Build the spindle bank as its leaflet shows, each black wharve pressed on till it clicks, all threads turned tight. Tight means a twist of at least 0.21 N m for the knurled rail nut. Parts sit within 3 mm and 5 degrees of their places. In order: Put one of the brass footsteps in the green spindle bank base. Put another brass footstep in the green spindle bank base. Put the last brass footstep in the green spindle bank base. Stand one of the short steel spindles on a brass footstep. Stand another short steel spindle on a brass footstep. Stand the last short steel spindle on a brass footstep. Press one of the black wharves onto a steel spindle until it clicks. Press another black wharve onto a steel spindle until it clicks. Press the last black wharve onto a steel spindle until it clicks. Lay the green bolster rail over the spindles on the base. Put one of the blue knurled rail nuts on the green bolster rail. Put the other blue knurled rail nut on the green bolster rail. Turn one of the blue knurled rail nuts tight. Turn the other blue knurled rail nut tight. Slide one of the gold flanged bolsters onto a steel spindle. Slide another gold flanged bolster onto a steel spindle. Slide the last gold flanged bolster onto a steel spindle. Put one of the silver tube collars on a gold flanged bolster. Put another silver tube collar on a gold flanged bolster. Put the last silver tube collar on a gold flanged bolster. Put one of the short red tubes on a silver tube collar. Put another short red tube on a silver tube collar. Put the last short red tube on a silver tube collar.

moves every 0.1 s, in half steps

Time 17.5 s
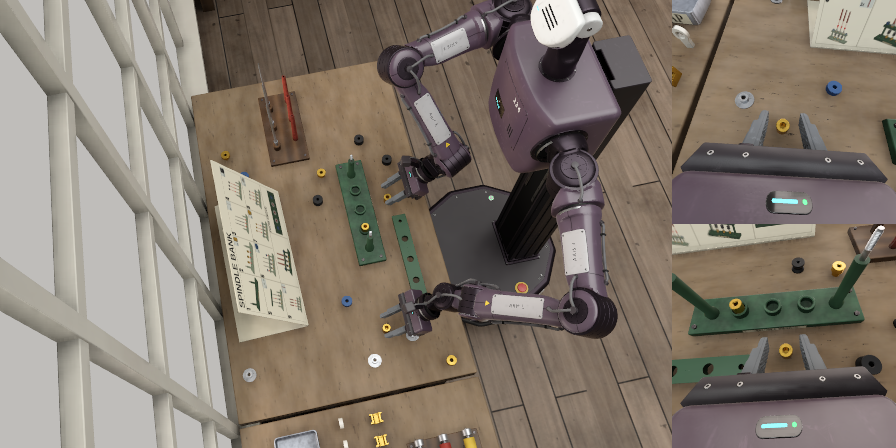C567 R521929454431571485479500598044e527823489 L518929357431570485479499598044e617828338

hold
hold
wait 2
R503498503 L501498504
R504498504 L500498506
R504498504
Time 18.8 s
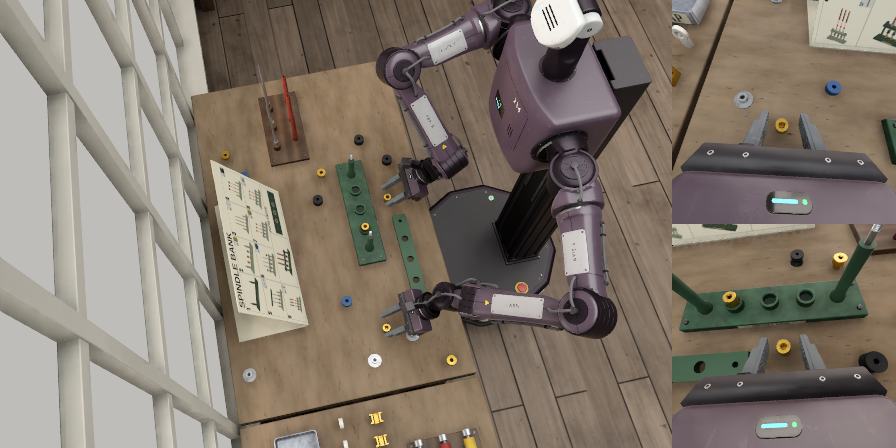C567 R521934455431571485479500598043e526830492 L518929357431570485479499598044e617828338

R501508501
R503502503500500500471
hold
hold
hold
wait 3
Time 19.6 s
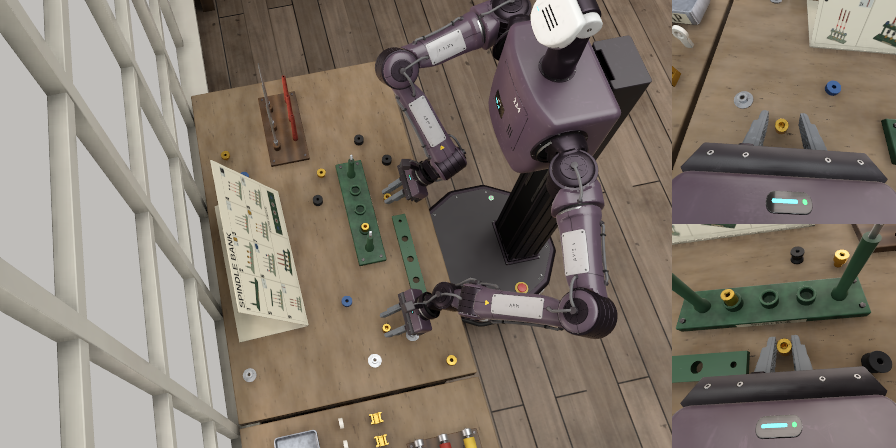C567 R521935454431571485479500598021e525831493 L518929357431570485479499598044e617829338

R490482507500504497500
R470464512500510497500
R440454522499518499500
R420456527500526500500
R423470524501526501500
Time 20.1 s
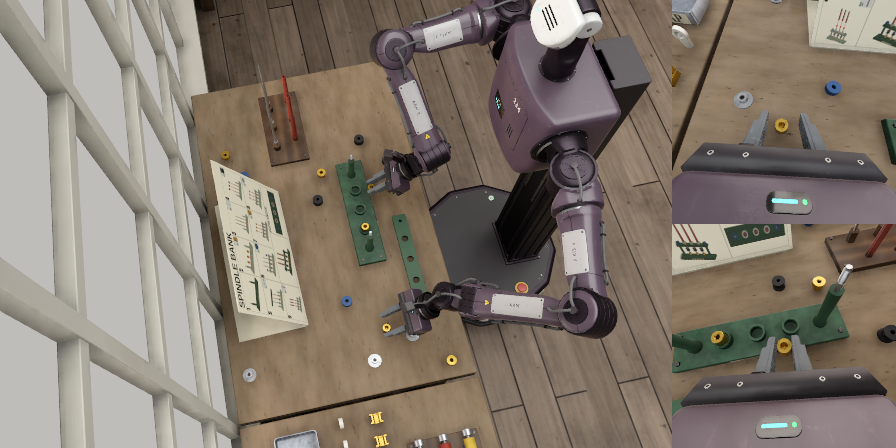C567 R507926459431572496494500600021e522823501 L518929357431570485479499598044e617829338

R438488516500520503500
R459500509500514503500
R477504508500508503500e500500494
R490504507499504501500e501500499
R496502504e499500501
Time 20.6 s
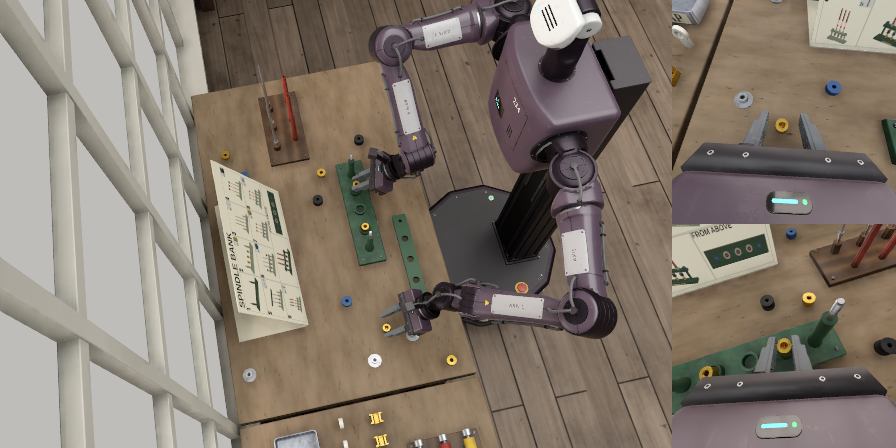C567 R498926461429571503504500600021e521822503 L518929357431570485479499598044e617829338

R499500504500502500500
hold
L501498501
hold
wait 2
R500506500 L503514500499500499500
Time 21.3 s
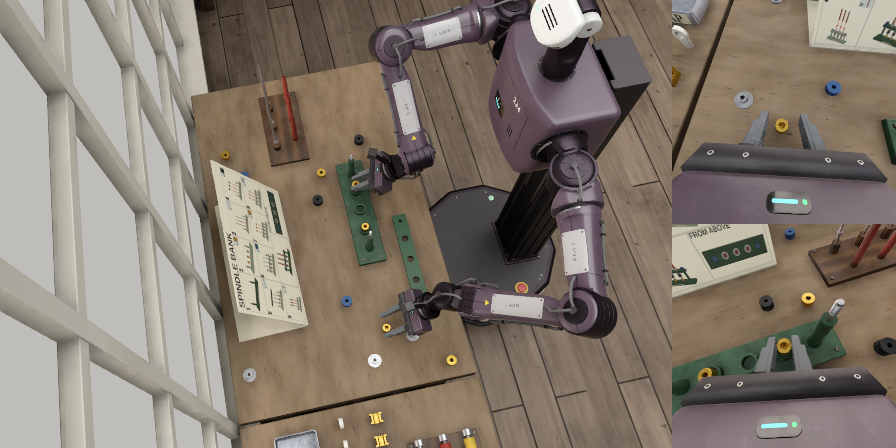C567 R498926461429571503505500600021e521822503 L518929357431570485479499598044e617828338

R501512499 L501528499499500499460
R500512500 L501526499499500499460
R501508501 L503516500500500500460
R501508501 L503506503500500500462
R501512501 L503500503
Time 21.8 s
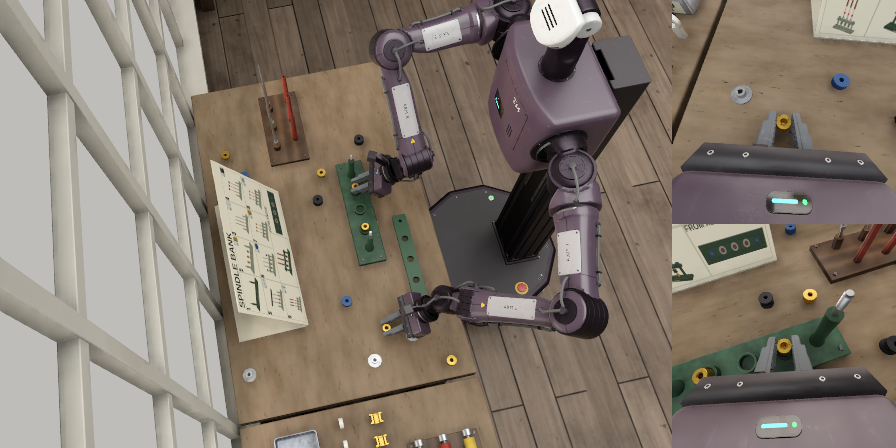C567 R498929461429571503505500600021e521825502 L518935357431571485479500598021e613830339

R501510501
R501506501
R501502501
hold
hold
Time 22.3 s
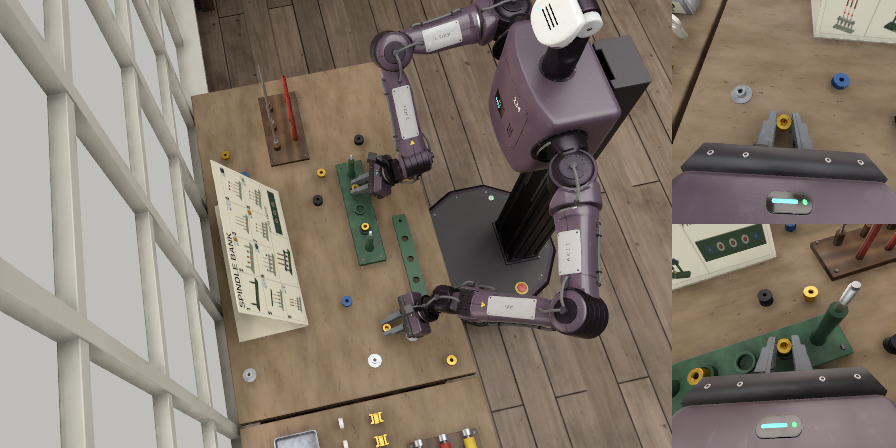C567 R498931461429571503505500600021e522826502 L518935357431571485479500598021e613830339

R501500501500500500519 L503478514
L505458531
L505452562
L507458591
L509466603
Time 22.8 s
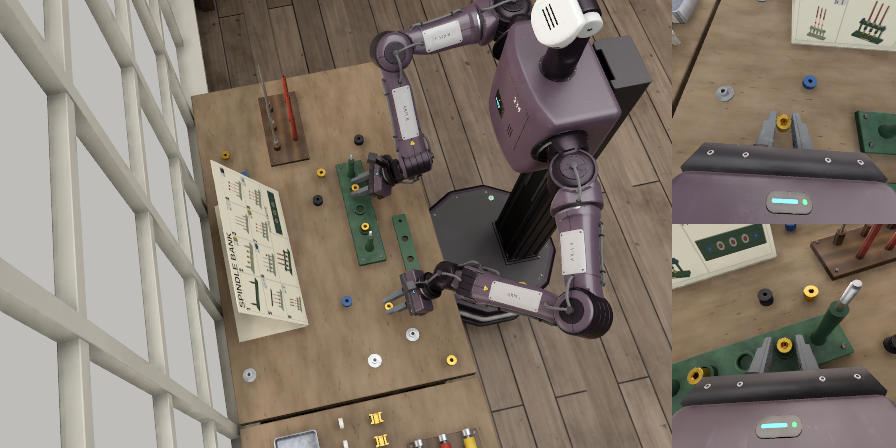C567 R498931461429571504505500600039e522826502 L520925372431571485479500598021e615829338

L509470606500498500500
R503498503 L507474608
R506496503 L504476608
R518480504 L500480609500500503500
R530462513 L496486607
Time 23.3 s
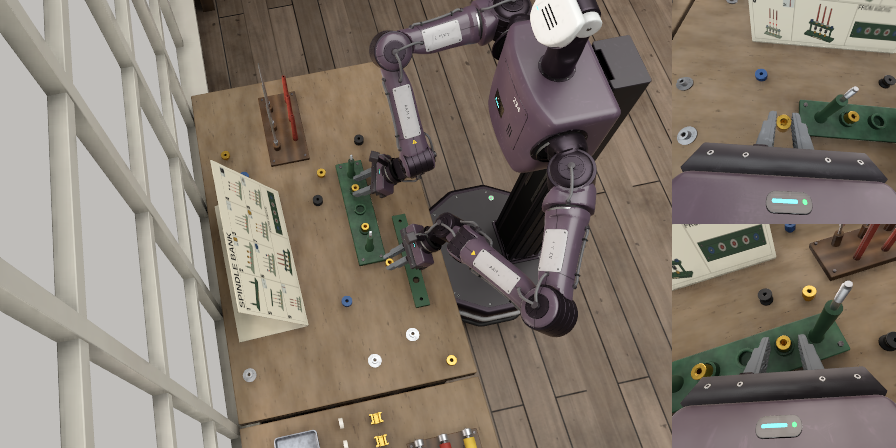C567 R499930461429571503504500600040e522825502 L520919398431571484478500597021e600834341

R531458543 L490492607
R524462577500498500494 L483496609
R514462595e488456568 L472506606
R502460596e493446576 L463514600
R485460593499500499500e499442599 L452520594500502500500
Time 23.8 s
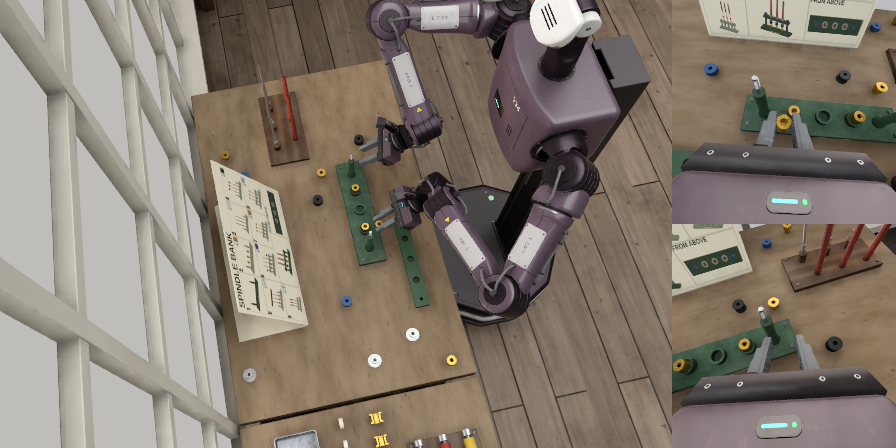C567 R503918482430571502503500600034e519815516 L513921429431571484477500597021e583857356

R469462586500500497500e510454642 L448522584
R454464579e528476671 L452518569
R441468574500500497500e549490676 L465514553
R433468566499498499500e563496656 L477508534500502500500
R427468557500496500500e569510631 L486504520
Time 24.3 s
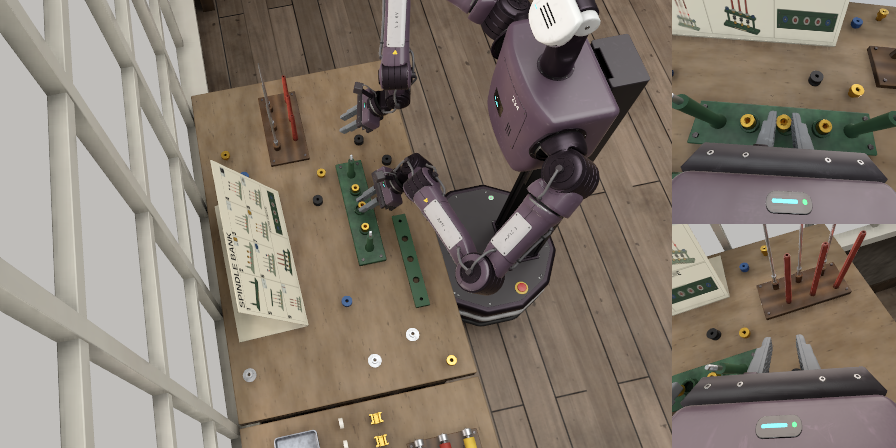C567 R488909503431573501503501600034e528808558 L502926444431571484479501598021e573866372

R422470551501496499500e568530607 L493502510
R419474551501494499500e558538583 L497500503
R416476551501494499500e549538559 L500500500
R417476550500494500500e539532540
R419476551500494500500e521514521 L501498499
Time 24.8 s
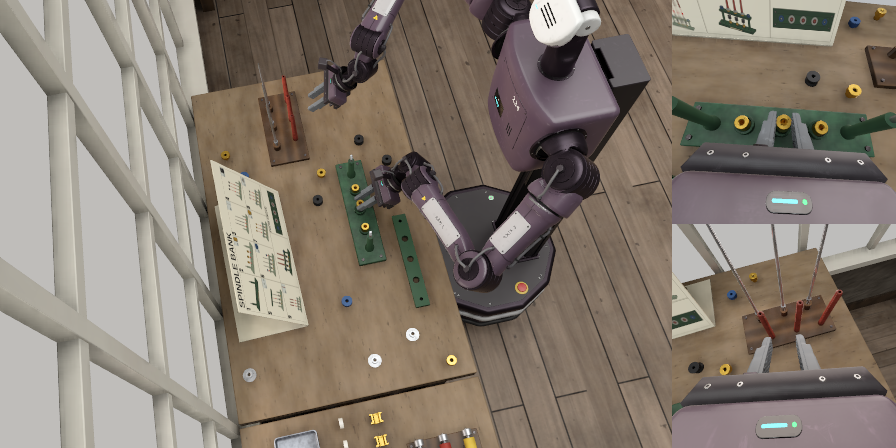C567 R465902517432573498498500600034e544817579 L501926445431571485479501598021e571866373

R419478551501494501500e506500506
R419478548500494503500
R422480549500494503500
R434484542500494503500
R450488532499496504500
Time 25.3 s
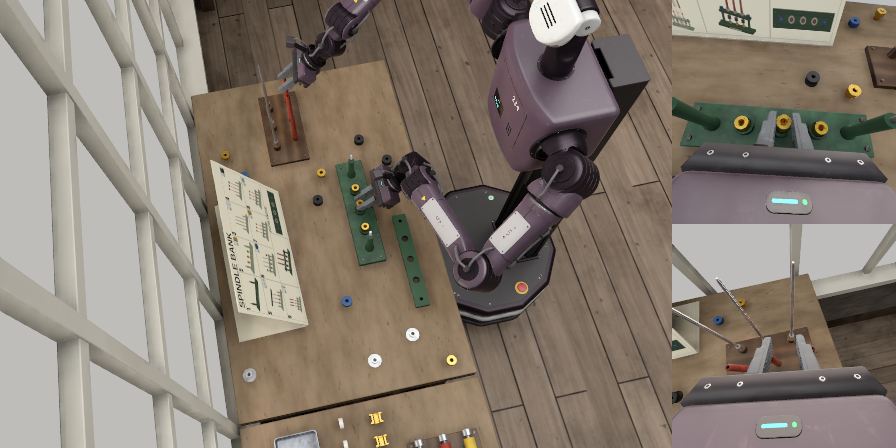C567 R444898530431572495493500600034e545817580 L501926445431571485479501598021e571866373

R467492521
R480492511500498503500
R490494504
R497496503
R500498500
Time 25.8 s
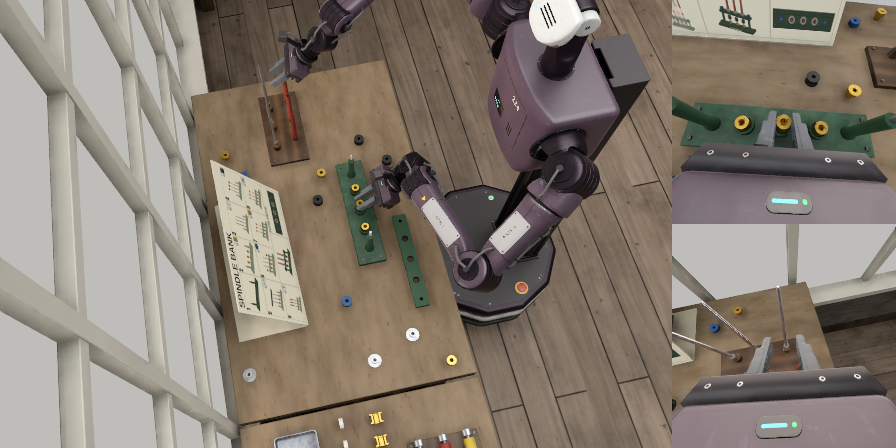C567 R439897533430571494491501600034e544817579 L501926445431571485479501598021e571866373

hold
R503498500501500501500
hold
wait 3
R503496497
R503496494 L504498496
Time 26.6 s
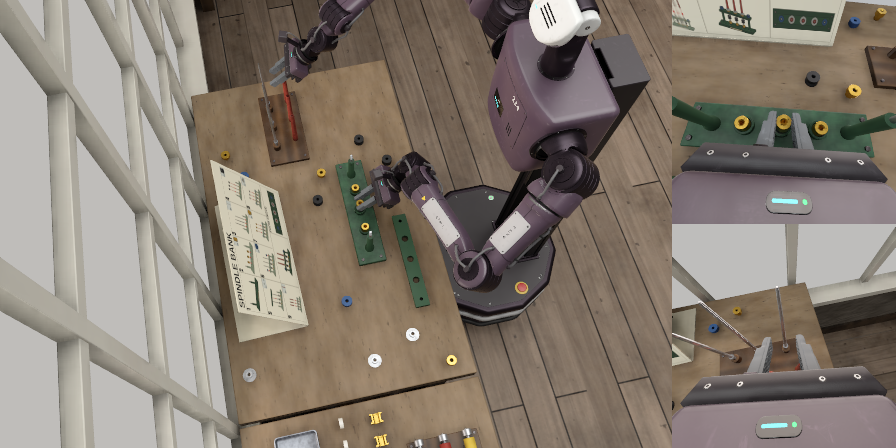C567 R439897533430571494491500600034e544817579 L501926445431571485479501598021e571866373

hold
hold
L501500499
hold
R501498499
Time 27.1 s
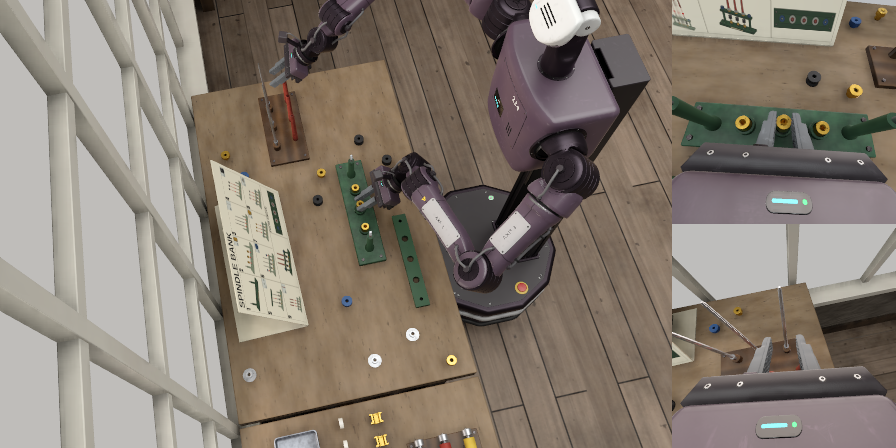C567 R439897533430571494491500600034e544817579 L501926445431571485479501598021e571866373

R487508498 L501504499501500501500
R470520495 L503510497
R462526495 L501512496
R465524495499500501466 L500510497
R477516497 L503510500
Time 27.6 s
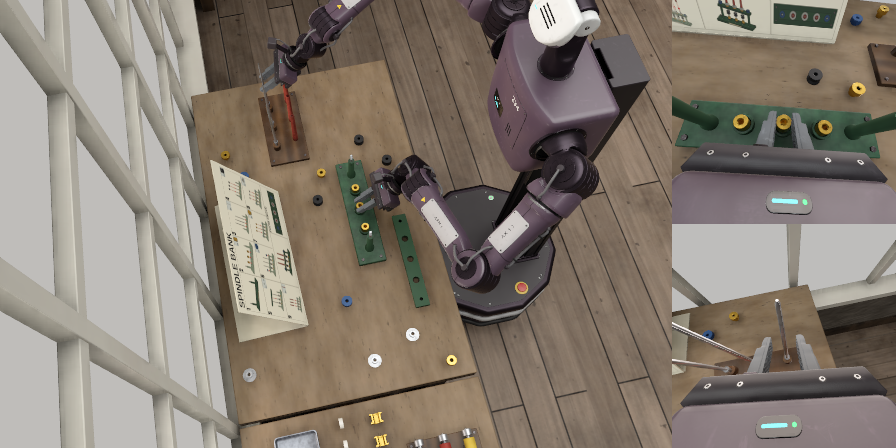C567 R430903532430571493491501600034e538819574 L501929445431571485479500598021e570864373

R490506498 L504514499
R496500499 L501514499
L501506499
hold
R504498499
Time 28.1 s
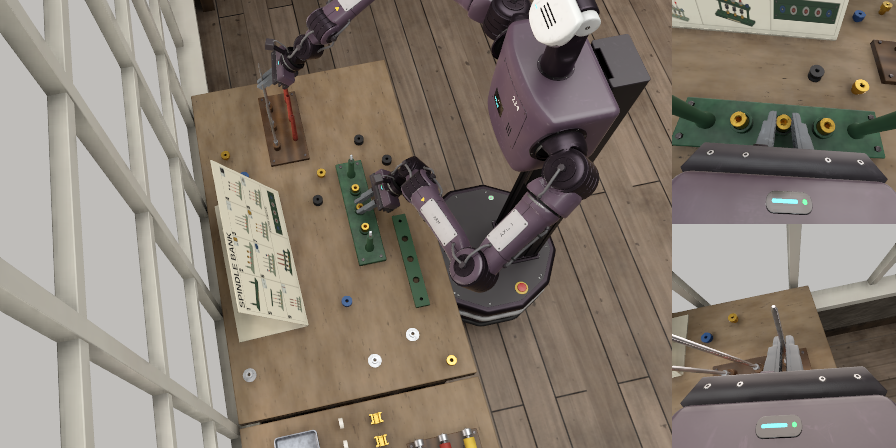C567 R429904532429571493491501600005e536820572 L501931445431571485479500598021e569864373

hold
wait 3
R501470499 L501502499500500500519
R503438497
R509408492e511464509
R517398483501496499500e515460510
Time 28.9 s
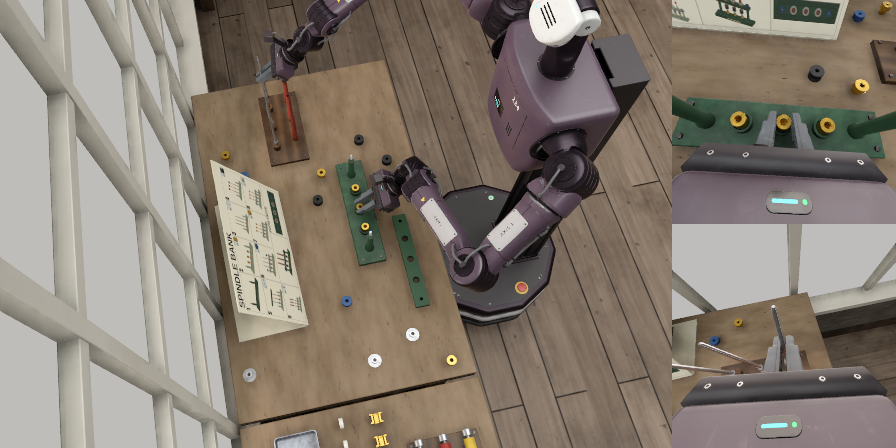C567 R429893531429570493491501600005e539816574 L501931445431571485479500598021e569863373

R533402465501494501500e518466513
R550414448501494501500
R562426437500492500500
R567438429500490500500 L507494499
R572454422500492500500 L518478502
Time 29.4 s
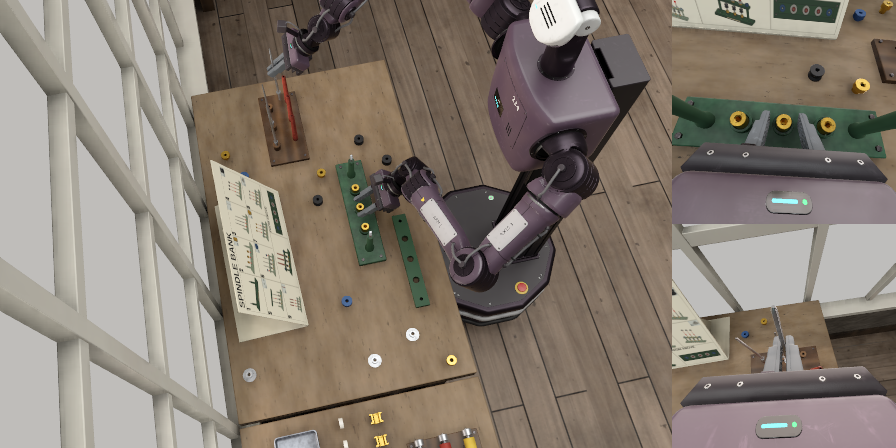C567 R441872520430570489485500599005e544809578 L501931445431571485479500598040e569864373

R576470418500492500500 L531460500500504500500
R577486413501490501500e487484484 L543448484500514500500
R577498413501490501500e482484479 L549444461500524500512
R576514415500492500500e475488471 L546450441500528500500
R575528416499492501500e469494466 L542462428500530500500
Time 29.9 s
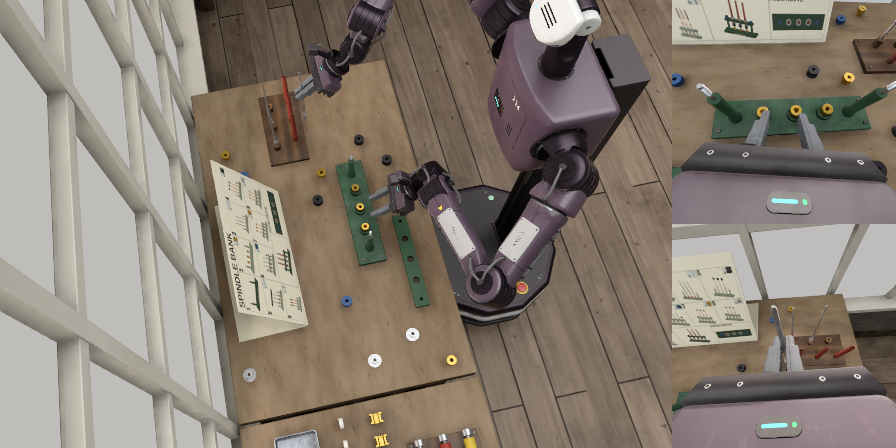C567 R463868495430570483476500597005e541805574 L512918438429571496494500600040e577855359

R573540420500492500500e464496457 L534474420500532500500
R572546425500492500500e460500450 L524482415500532500500e583404428
R572550427500492500500e457504444 L514492414501532501500e595426443
R572554430500492500500e456510437 L505502414501532501500
R570556432500492500500e456514429 L497512411500534500500
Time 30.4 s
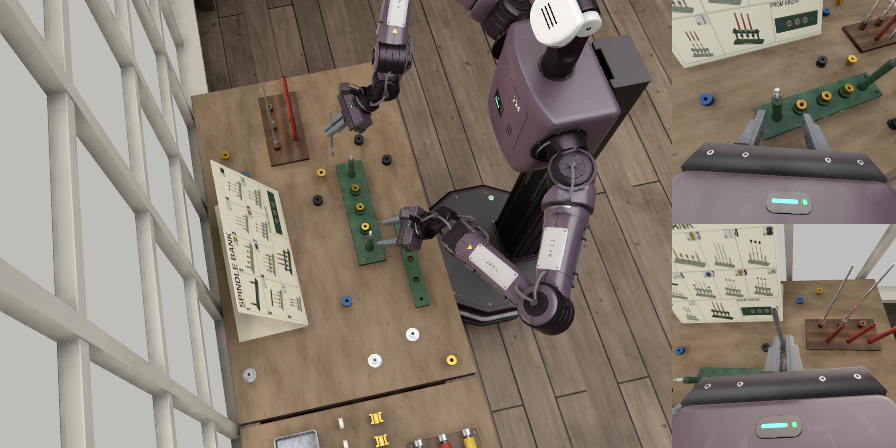C567 R482881474431569478469499595005e530805560 L517915415431570517524500597052e601832341

R567554434500490500500 L491516416500532500500
R557544447501492499500 L491514431500526500500
R544532462501494499500 L494510448500520500500
R530518476 L495504466501514499500
R520510486 L497500483500508500500
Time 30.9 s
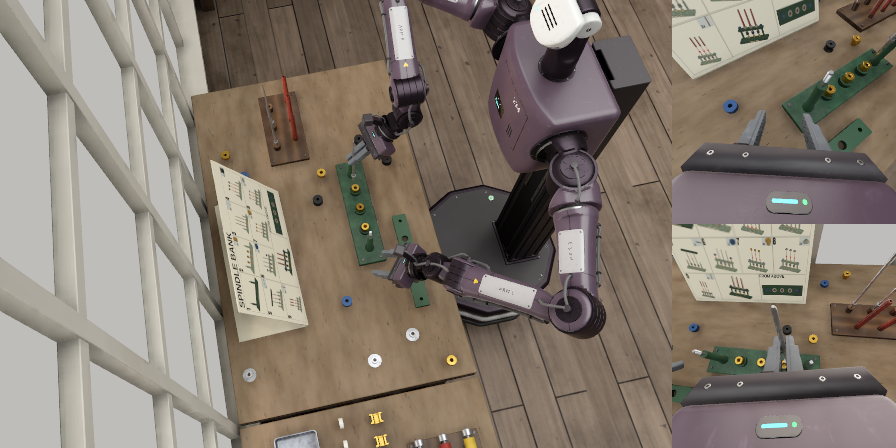C567 R496892461433570474463499593005e522810544 L515918397437570533546499589052e612828338

R511504494500498500500 L500498494
R506502497
R504500499
hold
hold
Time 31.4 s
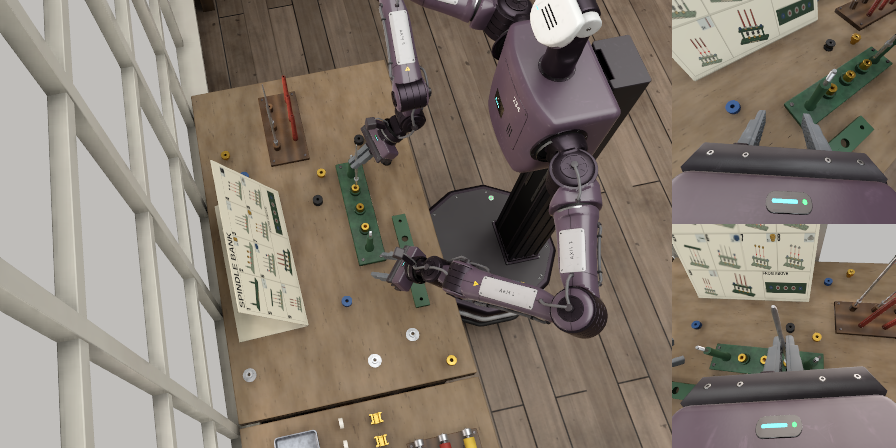C567 R497893459433570474462499593005e522810542 L515918396437570533547500588052e613828338

hold
hold
R501498504
R501498507 L501498504
L500498506
hold
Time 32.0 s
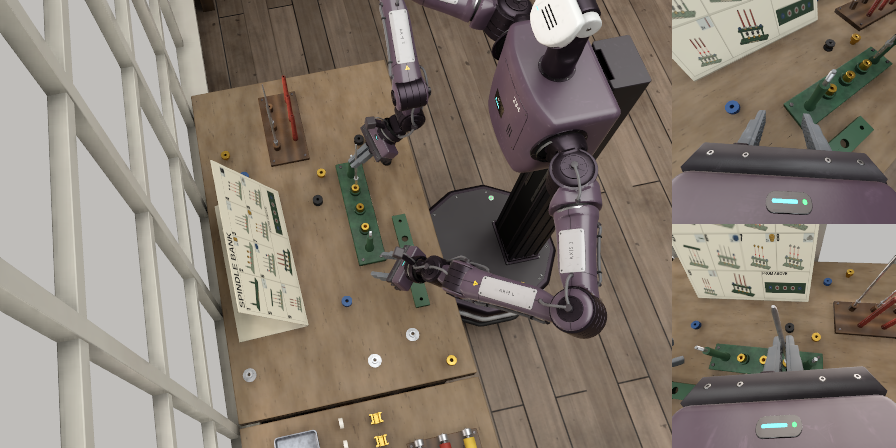C567 R497893460433570474462499593005e522810543 L514918397437570533547500588052e612828338

hold
hold
R501508501497500500500
R501516501496500501500
R500516503
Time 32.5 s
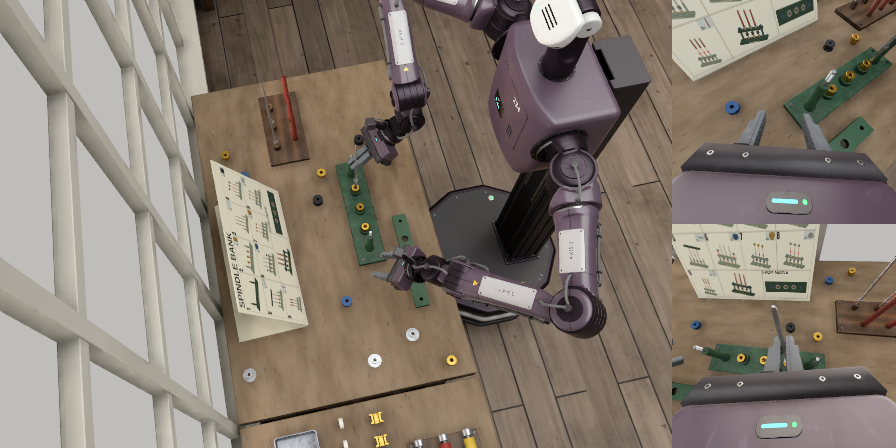C567 R497896460433569473462500593005e522812544 L514918397437570533547500588052e612828338

R501512501
R501520501
R503530503
R503526503
R503512503
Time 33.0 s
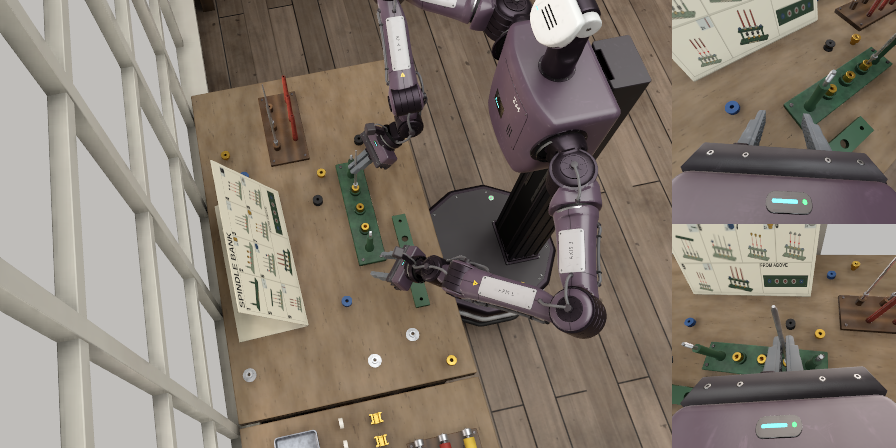C567 R497902460433569473462500593005e521815543 L514918396437570533547500588052e612828338

R503502503
hold
hold
R501502501500500497525
hold
